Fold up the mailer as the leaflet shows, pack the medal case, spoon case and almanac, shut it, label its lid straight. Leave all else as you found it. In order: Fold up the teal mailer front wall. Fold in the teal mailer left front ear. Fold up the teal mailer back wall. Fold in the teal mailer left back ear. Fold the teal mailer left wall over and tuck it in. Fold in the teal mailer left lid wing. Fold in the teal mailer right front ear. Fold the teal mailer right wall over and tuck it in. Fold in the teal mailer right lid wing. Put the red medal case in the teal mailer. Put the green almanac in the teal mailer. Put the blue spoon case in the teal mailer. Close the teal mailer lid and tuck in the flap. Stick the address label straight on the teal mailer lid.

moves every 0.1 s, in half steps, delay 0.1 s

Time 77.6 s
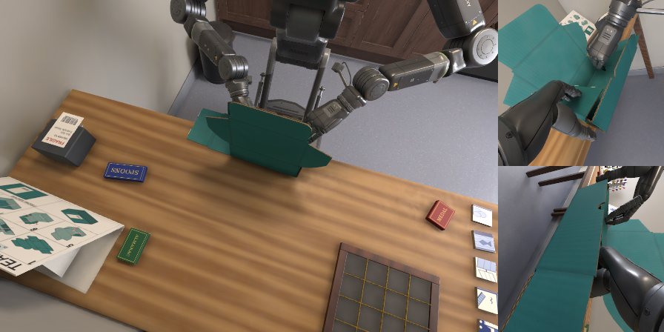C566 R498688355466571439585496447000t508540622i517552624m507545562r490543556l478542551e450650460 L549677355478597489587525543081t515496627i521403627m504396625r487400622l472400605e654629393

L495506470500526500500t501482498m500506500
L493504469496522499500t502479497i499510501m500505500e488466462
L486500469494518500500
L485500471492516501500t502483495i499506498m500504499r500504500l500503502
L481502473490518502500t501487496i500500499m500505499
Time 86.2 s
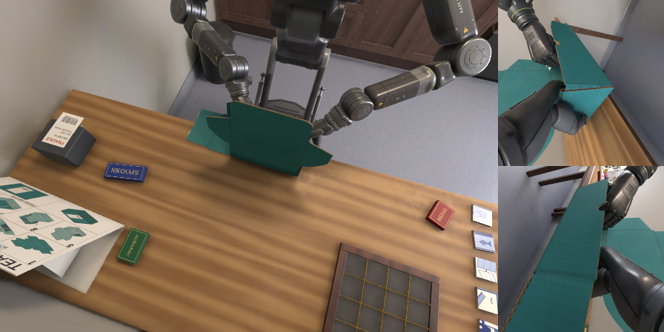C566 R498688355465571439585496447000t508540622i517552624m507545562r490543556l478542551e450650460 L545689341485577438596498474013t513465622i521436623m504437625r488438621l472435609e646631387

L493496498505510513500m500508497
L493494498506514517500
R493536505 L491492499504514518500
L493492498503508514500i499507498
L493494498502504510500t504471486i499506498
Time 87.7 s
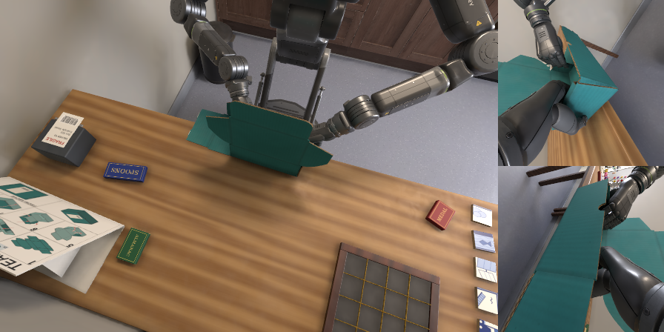C566 R497688355465571439585496447000t508540622i517552624m507545562r490543556l478542551e450650460 L545689341484589456595502470016t511467623i521433624m504437625r488438621l472435609e643619376

L494508502507498495500r500500499
L496508501t505493498i500499500m500501500
Li500499500
Lt505493499r500499500
Lt505483495i500504499m500503499r500500501
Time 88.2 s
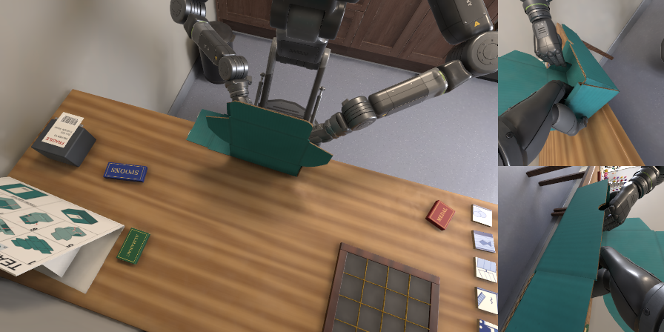C566 R497688355466571439585496447000t508540622i517552624m507545562r490543556l478542551e450650460 L545689342488591460596500471019t512468623i521431624m504437625r488438621l472435609e641619375

Lt506471489i500510498m500506498r500502500
Lt507466484i500513496m500508497r500503499
Lt507467484i500511497m500509497r500504499
Lt507470485m501509497l500503500
L488502507i499507498m501508498
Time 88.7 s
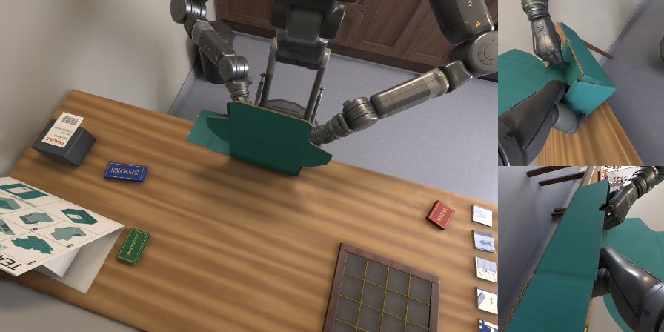C566 R498688355465571439585496447000t508540622i517552624m507545562r490543556l478542551e450650460 L546690341489591460596500471007t512462621i521440623m503440625r488439621l472435609e642619375

Li499506498r500503499
Lt508471485
hold
Lt508470485r501503499
hold
Lt508474488i500504499m500506498
L491500505t507479491i500501500m500504498r500502500
L497500503t506483493i500498500m500503498r500501500
L496500501t506485495i500498501m500503499
Lt505488496i500498500m500503499
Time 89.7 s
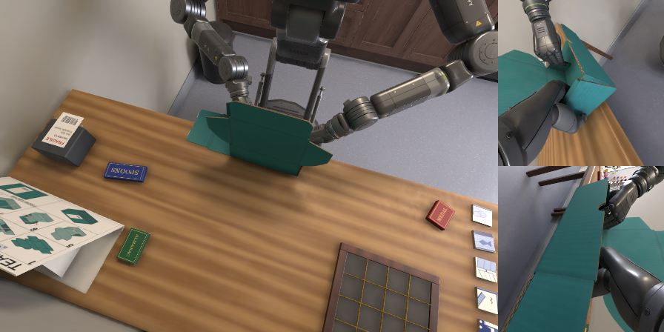C566 R497688355466571439585496447000t508540622i517552624m507545562r490543556l478542551e450650460 L546690342488591461596500471008t513462622i521438623m504439625r488439622l472438609e642618375

Lt505489496
Lt505490497i500499500m500503499
Lt505491497i500498500
R494528502 Lm500502499r500501500
R494516502 Lt505491497
R494504502 Li500499501
R496494501
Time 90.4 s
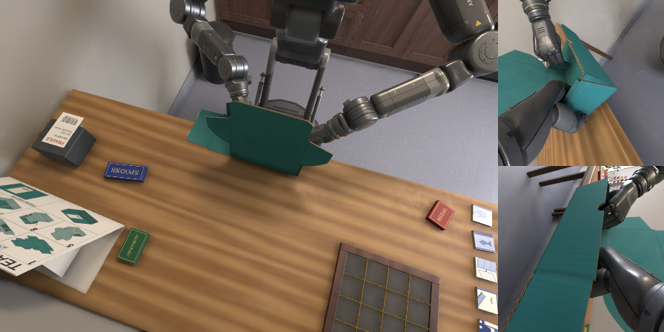C566 R497687356465572440585497447000t508541622i517552624m507545562r490543556l478542551e449650460 L546690342488591461596500471011t513463622i521435623m503438625r488439622l472438609e642618375

R498490501
R501492502 Lt504492498m500502500
hold
hold
Lt503492497
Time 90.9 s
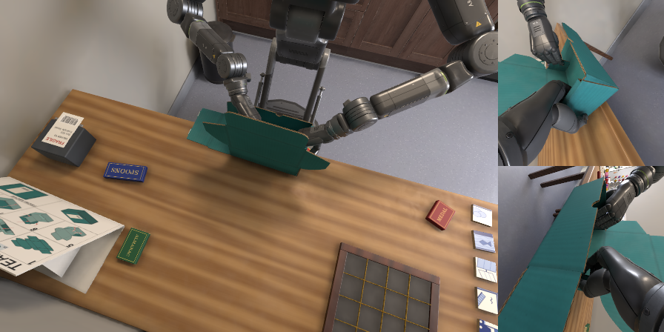C566 R497686356466573441585498447000t510540622i517552624m507545563r490543556l478542551e448649459 L546689341488591461596500471012t514464623i521434624m503438626r488439622l472438609e642618375

R503502501 Lt503488496i500502500m500503499r500502499
Lt504478490i500508497m500506497r500504499
Lt506469484i500512495m501509496
Lr500505498
Lt505473486i500507498m501510497r500506498l500501500
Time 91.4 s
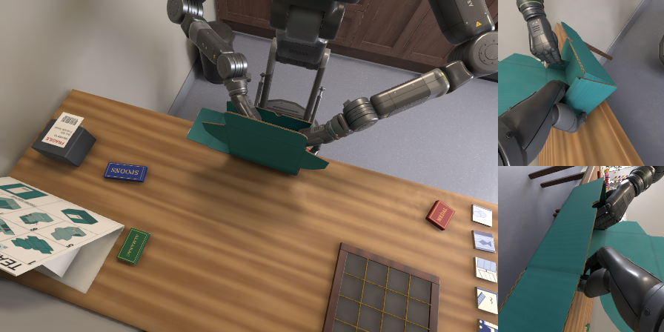C566 R497685355465573442585498447000t510540622i517552624m507545563r490543556l478542551e448649459 L546690341488591461596500471004t514459621i521440622m504440625r488439622l472438609e642618375

Lt505473486
Lr501505498
Lt505472485
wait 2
L496500501487498505500t504477489i500504499m500508497r500504499
L496500501476498509500t504480491i500502500m500507497
Rt507530484 L497500503468498512500t503483492i500501500m500506497
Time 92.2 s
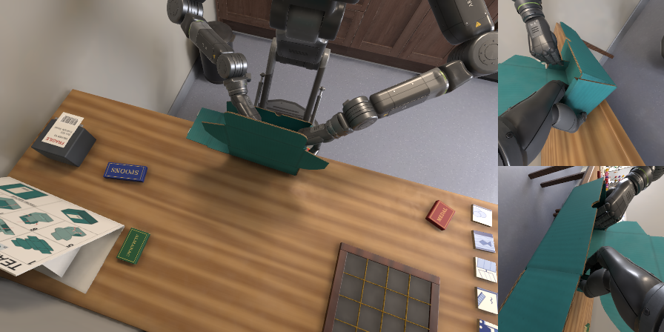C566 R497685355465573441585498447000t510540622i517552624m507545563r490543556l478542551e448649459 L546690341487589456596500471004t514459621i521440623m504440626r488439622l472438609e643619376

L496500501466496512500t503484493i499500500
L496508499472496510500t503486494l501501499
L495520498481498507500t502487495i500499500m500506498
L495528498487498505500t502487495m500505498
L497534497t503489497m501506498r500503499
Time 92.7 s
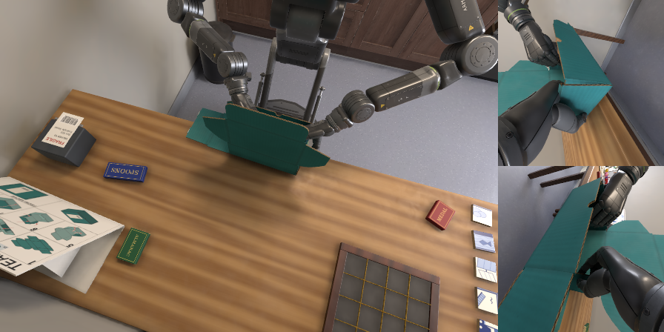C566 R497685356465573441585498447000t510540622i517552624m507545563r490543556l478542551e448649459 L545690341482576438596501472006t514461622i521439623m503441625r488440622l473439609e647627384

L498534494494500502500t503489497l499499500
hold
hold
hold
L502534493
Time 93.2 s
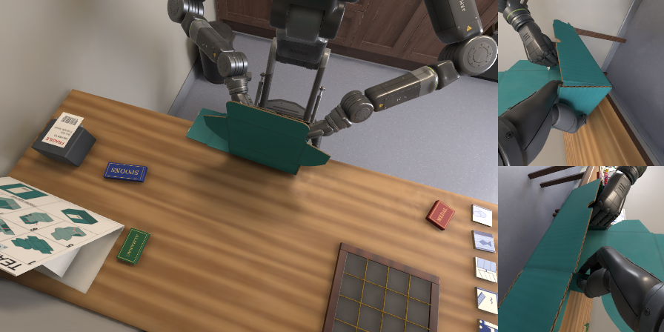C566 R497685356465573441585497447000t510540622i517552624m507545563r490543556l478542551e448649459 L545690341481576438596501472008t513464623i521439623m504443625r488441621l472438609e646628385

L502538493
Lm500503499
hold
Lt504487496
hold
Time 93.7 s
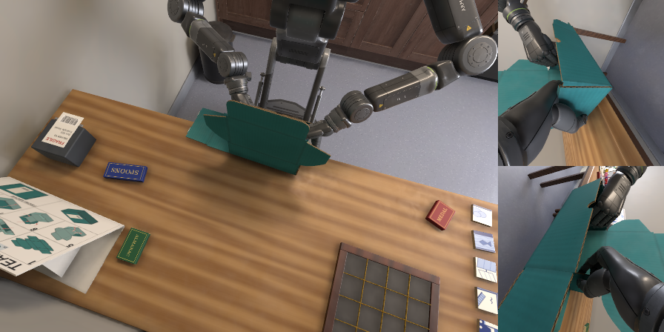C566 R497685356465573441585497447000t510540622i517552624m507545563r490543556l478542551e448649459 L545690341481576438596501472008t513464623i521439623m504443625r488442621l472438609e646628384

L502538495492500501500
Rt506530485
hold
L504536492
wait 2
R499518496 L504520492t502493498m500501499
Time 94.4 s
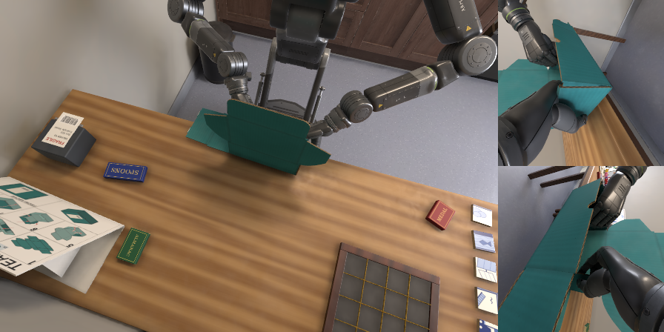C566 R497685356465573441585497447000t510540622i517552624m507545563r490543556l478542551e448649459 L545691341482576438596501472008t513464623i521439623m504443624r488442621l472438609e646628384

R499530496 L504506492t499500500m500501500
R499540498 L502504493t500501500i500499500m500499500r500499500l500499500
R500540500 L503504497t499501500i500498500m500498500r500498500l500498500
R499538503t511530485 L507492506498502505500t499501499i500497500m500497500r500497500l500497500
R497538503 L509476512504504505500t499502499i500497500m500497500r500496500l500497500
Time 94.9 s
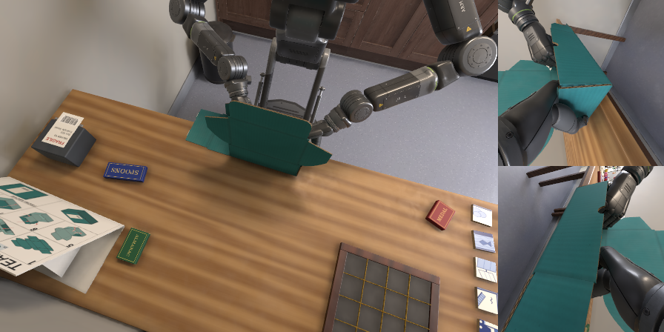C566 R497688355466572439585496447000t507540622i517552624m507545562r490543556l478542551e449650460 L545689341482576437596500472012t513467624i521437623m504442625r488441621l472437609e646628385

L508456516509506507500t501507500i500493501m500491500r500491500l500493500
L508442516515504512500t501505501m500493500r500493501l500495500
L508436516519496517500t502504501i500497501
L509438514520488520500t502501501i500499501m500499501r500500501l500500501
L511444507522482524500i500502501r500501500
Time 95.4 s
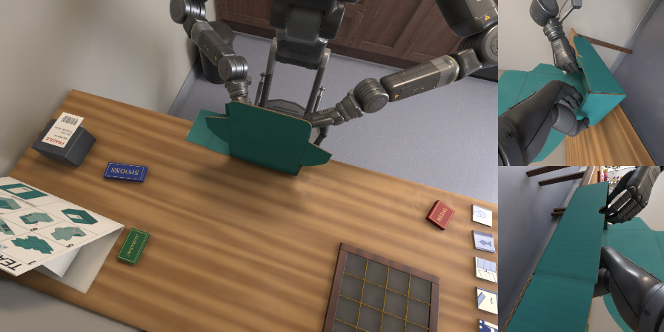C566 R497688355466571439585496447000t508540622i517552624m507545562r490543556l478542551e449650460 L547677347474580446595513473026t514473624i521430624m504433625r488432622l472430609e653619383

L516452498523480523500t500498501m500502501r500502500l500502500
L521466482524478519500t500498500i500504500m500502500l500502500
L525476470523476515500t500497499i500501500r500503500l500503500
L527482463522472513500t501491498i500504499m500503499
L527484463522472513500t500497500i500504500m500503500r500503500l500503500
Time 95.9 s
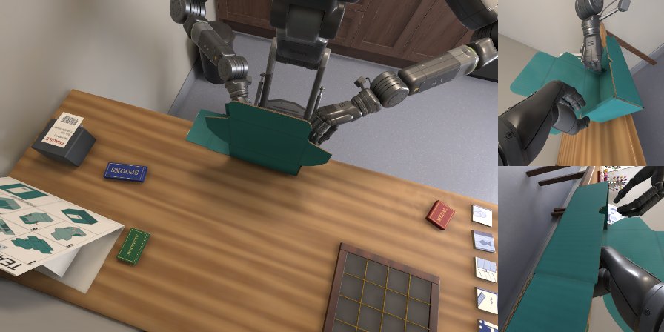C566 R497688355466571439585496447000t508540622i517552624m507545562r490543556l478542551e449650460 L552667344469585457594533497021t515470624i521433625m504435625r488435622l472433609e660615388

L529484462522472513500
L529484462522474513500t499501501i500503501m500502500r500503500l500503500
L527484463522474513500t500498500i500501500
L527484463520474514500t501492498i500503499m500503499r500503500l500503500
L527484463522472513500t500499500i500501500m500501500
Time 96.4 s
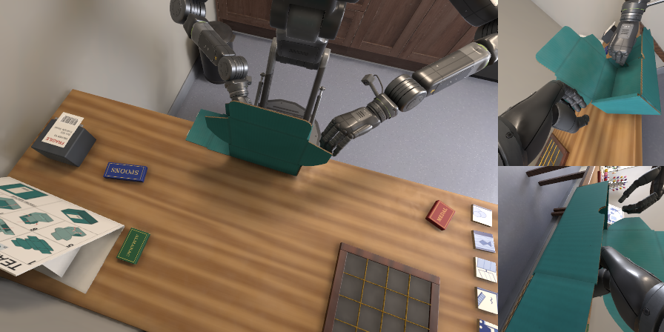C566 R497688355465571439585496447000t508540622i517552624m507545562r490543556l478542551e449650460 L560662336467589467587542527013t515466624i521438625m504439625r488439622l472437609e664614392

L526484461522472513500t500497499i500503500m500501500r500503500l500503500
L522486460516474515500t499502501i500500501m500501500
L516486456509478520500t499498501i500505500m500505500r500503500l500503500
L501488451498482524500t500499500i500502500m500501500
L487490447486486524500t500499500i500503500m500501500r500503500l500503500
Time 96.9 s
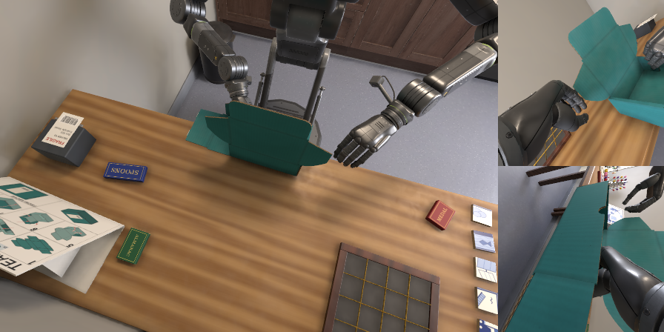C566 R497688355465571439585496447000t508540622i517552624m507545562r490543556l478542551e449650460 L566658326460587471571549551006t515463624i521442626m504443625r488443622l472441609e665615394

L482496456482488521500t500496500i500505500m500505500r500506500l500506500
L487498464485492518500m500504500l500505500
L492498477t500496500i500505499m500505500
L496498489497498503500m500501500
Lt501492497i500505498m500502499
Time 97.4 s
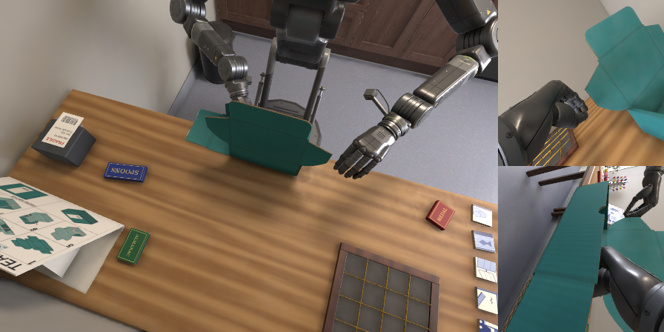C566 R497688355465571439585496447000t508540622i517552624m507545562r490543556l478542551e449650460 L562656317450577459558564549000t515459624i521448625m504447625r488449622l472447609e660625396

Lt502486495i499509497m500503498
hold
Lt501497499i500504499m500500501
Lt501499500i500503499m500500501
L496502495t501499499
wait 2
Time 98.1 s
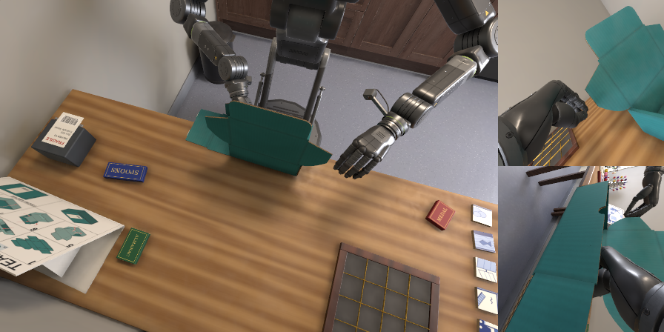C566 R497688355465571439585496447000t508540622i517552624m507545562r490543556l478542551e449650460 L562656317450576459558565550000t515458624i521448626m504449625r488449622l472447609e660626397

L497500497
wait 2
R498536505 L489500483495498504500
R497534503 L479498472493496509500
L466498476493496509500i500503499
L459500492494498507500t501496500
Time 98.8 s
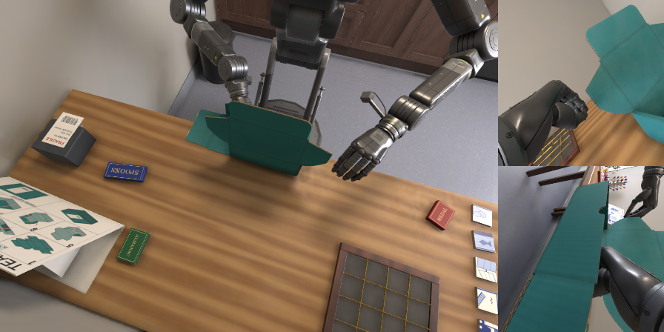C566 R497688355465572439585496447000t508540622i517552624m507545562r490543556l478542551e449650460 L560656315448574456555568548000t515458623i521448626m504449625r488449622l472447609e657629396

L462502514495498504500
L474502529498496501500t501496499
L493502539500494500500i499504499
L507504542500492500500
L508510550500486500500t502491497i499506498m500502499
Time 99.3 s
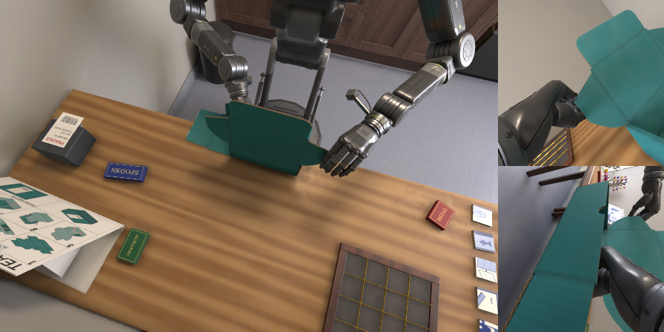C566 R497688355465572439585496447000t508540622i517552624m507545562r490543556l478542551e449650460 L553656319448570452552571548000t514458624i521448626m504449625r488449622l472447609e650641403

L504514558502478499500t503485494i499509496m500504498r500504500l500504500
L494518560502474499500t503483494i499510496
L483522557500472500500
L468522548500480500500
L454520536t503487495r500496499l500496500
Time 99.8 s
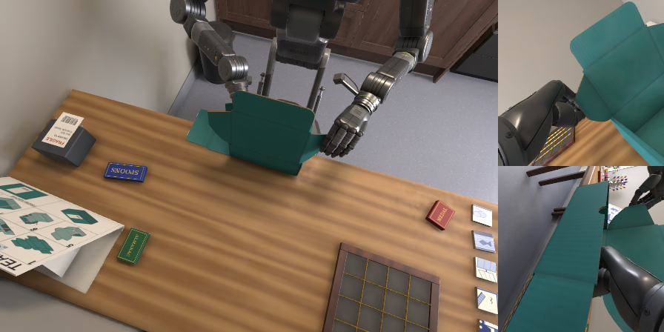C566 R497688355465571439585496447000t508540622i517552624m507545562r490543556l478542551e449650460 L555659333457570443542571557000t513455623i521448626m503449625r488453622l472451610e636658430

L442514517499506498500i499510496
L438506499500516500500t503488495
L441500483498520501500
L440498475497518503500t503487495i500510496m501504498
L442500468495512504500t504486494
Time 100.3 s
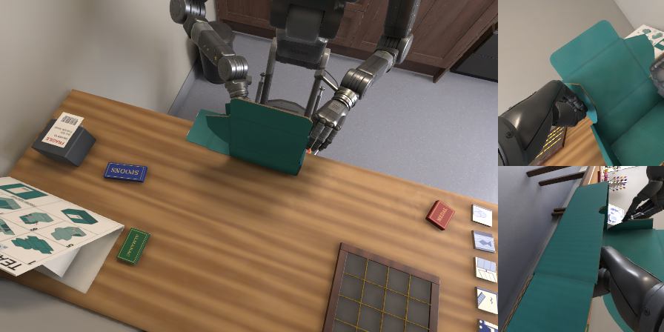C566 R497688355465572439585496447000t508540622i517552624m507545562r490543556l478542551e449650460 L541661337455570445544571554000t513456623i520449626m503449625r488449621l472447609e627662431

L445502467492504507500
L457506471494500507500t503493498i499505498m500501500
R498534505 L470508477496500506500t501499499i500502499m500499500
L486504484
Lt501498499
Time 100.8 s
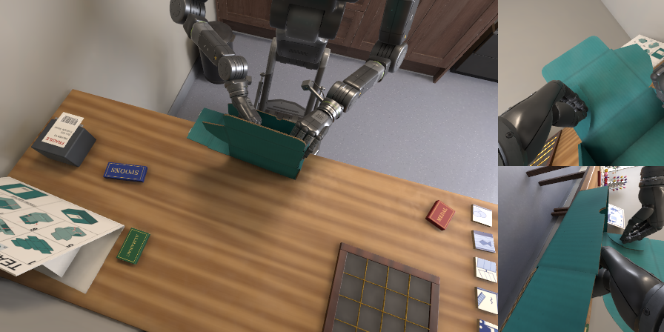C566 R497688355465571439585496447000t508540622i517552624m507545562r490543556l478542551e449650460 L529661331449565444543576548000t514457624i521448626m504450625r488450621l472447610e619662423

hold
hold
L502502512t501498500i500502500r500499501
L503502531t501501500i500499500m500497501r500497501l500498500
L504504552503502497500t500507500i501492501m500493501r500493500l501495500
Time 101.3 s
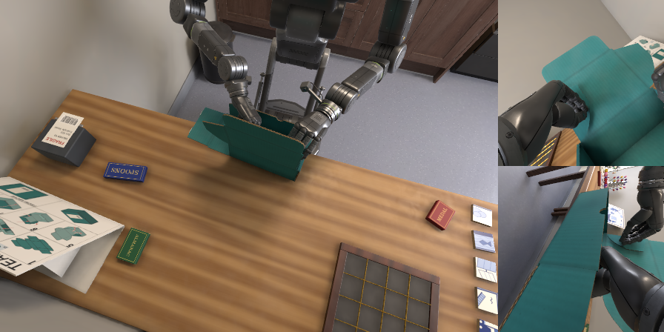C566 R497688355466572439585496447000t508540622i517552624m507545562r490543556l478542551e449650460 L529662332448564443543577548000t514458624i522448626m504450624r488449621l472447610e619662423

L506506562505506492500t500504500i500497499m500497500r500497500l500496500
L503514550512512485500t501507501i500490501m500492501r500493500l500493500
L500520530518516479500t501502501i499497499m500496501r500498500l500497500
L499522515521518475500t501506500i499493499m500490500r500494500l500494500
L498522511521520475500t500501500i499499499m500495500r500499500l500498500
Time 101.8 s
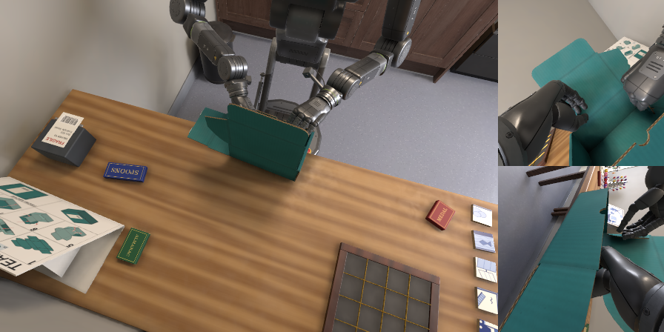C566 R497688355466571439585496447000t508540622i517552624m507545562r490543556l478542551e449650460 L530664345451573452553568550008t515465625i522442626m504442625r488441622l473440609e625662428

L498524513523520475500t500505500i500495500m500495500r500494500l500495500
L498522513523520475500t500503500i500497500m500499500
L496522512520520473500t500505500i500495500m500497500r500492500l500495500
L495526508520520473500t500502500i500498500m500499500r500495500l500498500
L494534502519518472500t500505500i500496500m500497500r500495500l500497500
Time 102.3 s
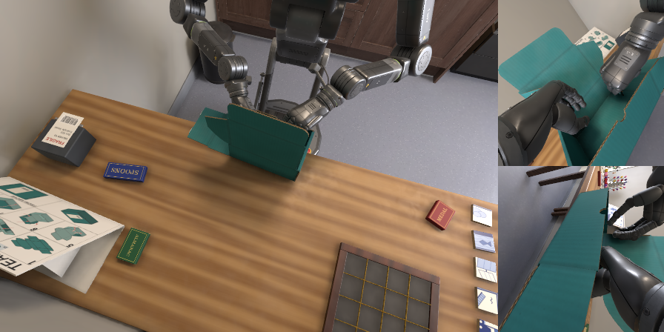C566 R497688355465571439585496447000t508540622i517552624m507545562r490543556l478542551e449650460 L530671350464590475575544549019t515470624i521436625m504435625r488434621l473433610e632655411

L495540493518518472500t500503500i500498500r500499500l500497500
L493546486515520471500t500505500i500495500m500496500r500498500l500495500
L491548482513520472500t500502500i500498500m500498500r499500500l500496499
L491546482513520472500t500504500i500496500m500496500r500497500l500494499
L494542483513516476500t500502500i500498500m500498500r500498500
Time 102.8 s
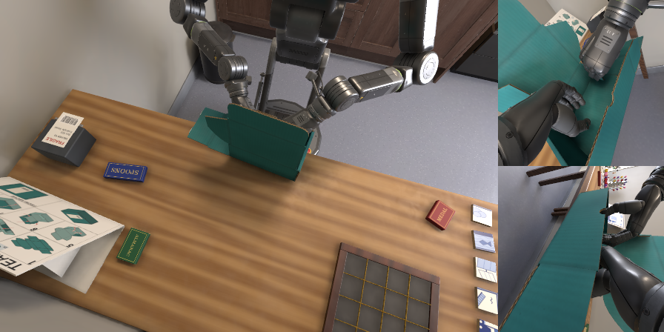C566 R497688355465571439585496447000t508540622i517552624m507545562r490543556l478542551e449650460 L529682350485599492591517539030t515476624i521431625m504431625r487430621l473428609e627649396

L495534487509512484500t500503500i500497500m500497500r500498500l499495500
L497530492505508490500m500499500r500499500l499498500
L498528494l500501500
R499532504 L499526496501500497500
R499522504 L499522498
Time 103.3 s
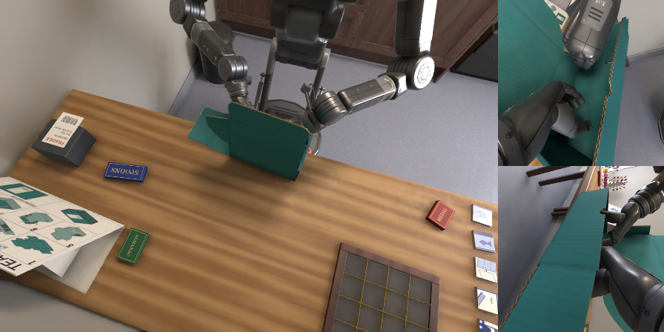C566 R497688355465571439585496447000t508540622i517552624m507545562r490543556l478542551e449650460 L528691348499600499595502530036t514479624i521427625m504428625r487427622l472423609e621647390

R499514504t508523490i504478488 L501522497l500501501
R501512502t502508498i501492497 L504524499t501498500
Rt500499500i500501500 Ll500501500
Rt500499500i500501500 Lt500498500
Rt501499500i500501500 Lt500494500i500503500m500501500
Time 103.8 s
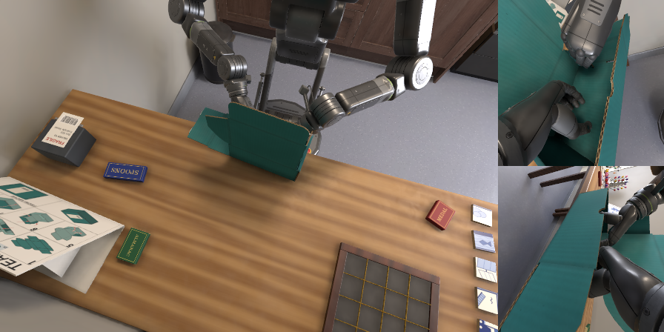C566 R497688356466573441585497447000t507539623i517553624m507545563r490543556l478542551e449649459 L528692348499600500595501530038t515481624i521428625m504428625r487427622l473425609e620647389

Rt501499500i500502500 Lt500490499i500505499m500502499
Rt502494500i499506500m500500501r500499501l500499501
Rt505492501i499509501m500499505r500499502l500499504
Rt507491501i499507501m500499504r500498506l500499503 Lt500493499i499500500
Rt505496501i499504501m500499507r500499504l501499505 Lt500495500i500499501
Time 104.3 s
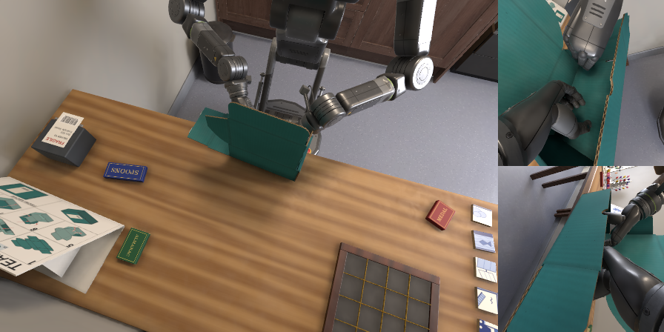C566 R497689356466573442585498447005t510532623i516560624m507544565r490542557l478541553e449649459 L529692348500600500595500531033t516479624i521432624m504429624r487427622l473425609e620647389

R499498498i499504501m500500504l501499504 Lt500496500i500498501m500499501
R504486505m500501504r500498503l501499504
R509470514t501499501i500503500m500500502r500498503l500500502 Lt499497500i500497500
R513456523t501497500i500503499m499500502r500499503l500500502 L501522502i500496500
R514448527501502497500t501499500i500501500m499500502l500500501 Lt499498500
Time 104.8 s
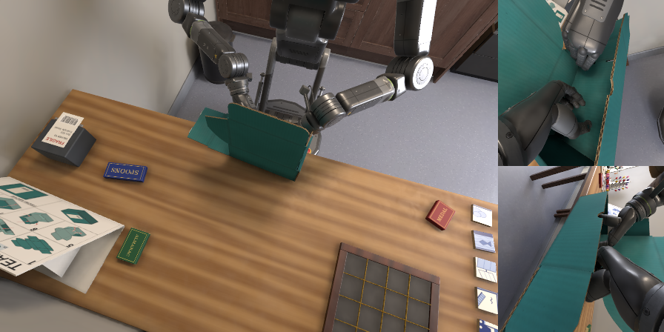C566 R498686358466574442585498447014t514527624i515567626m507544572r490539563l479539559e448649460 L528692348500600500595500530034t516480624i521432625m504429625r487427622l473425609e620647389

R509452524507504489500t500497500i500503500m500500502r500501501
R501460521514508480500i500503500r500501501 Lt500496500
R492470514516510475500 Lt500494500i500500501
R486478509519512472500t500498500i500502500 Li500501500
R482482504521512471500
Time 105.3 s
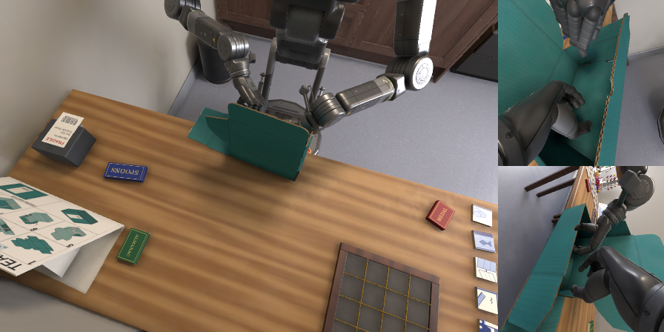C566 R500675365472581449582492443019t515523625i515571625m506544574r490540566l479539560e445647462 L528692348500600500595500531035t516480624i521430625m504429625r487427622l473425609e620647389

R484484504521512469500t500498500i500502500 Lt500495500
R485486505519512470500 Li500499500
R483486506519512470500 Lt499496500
R483486506519512470500
R483486506521512469500t500499500i499501500
